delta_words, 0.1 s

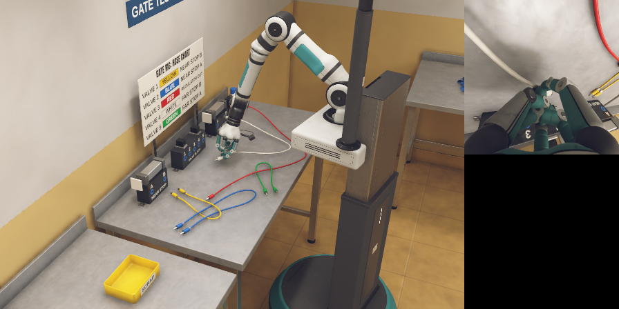R -41 1231 2036, -28 93 -24, -83 -36 -43, 19, tips 0 22 110, 10 -1 145, -16 -17 84, 3 -6 129, -9 -1 145. Base. Camera 2131, 0 52 86, 100 0 0

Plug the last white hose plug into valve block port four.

R left 3 up 4 away 5 tipaway 5 cw 3 tipright 5 open 12t500506490i485501490m504500508r509490483l515501490 B500500500
